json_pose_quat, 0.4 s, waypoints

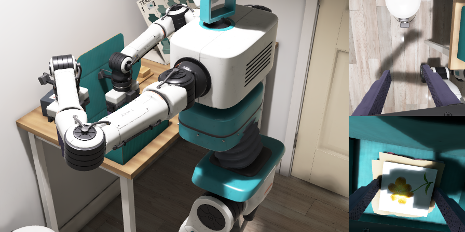R 392 43 43, 0 0 -100, 0 -100 0, 109. L 321 362 198, 0 1 -100, 11 -99 -1, 64. Base. Camera -549 1179 1106, 45 -69 -57, -84 -54 0
{"right": {"position": [0.392, 0.043, 0.043], "rotation": [0.000, 1.000, -0.001, -0.002], "gripper": 0.109}, "left": {"position": [0.321, 0.362, 0.198], "rotation": [0.003, -0.998, -0.055, -0.001], "gripper": 0.064}, "base": [0.000, 0.000, 0.000]}

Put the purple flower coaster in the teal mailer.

{"right": {"position": [0.390, 0.040, 0.094]}, "left": {"rotation": [0.004, -0.998, -0.055, 0.000]}}
